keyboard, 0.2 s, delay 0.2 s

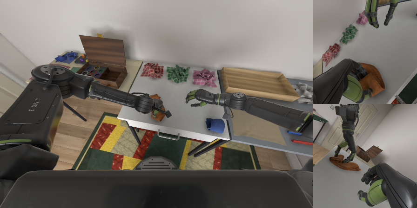R 200 506 358, -45 87 22, -78 -50 39, 24, tips 15 27 124, 21 66 125, 4 66 125, -13 67 122, -27 68 110. L 4 550 316, -3 100 -6, -44 -7 -89, 34, tips 15 -22 124, 21 -72 125, 4 -72 125, -13 -72 122, -28 -74 109. Base. Head 0 55. Camera 1358, 0 82 57, 100 0 0

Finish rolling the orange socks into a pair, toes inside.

L> a1 r1 i3 l2
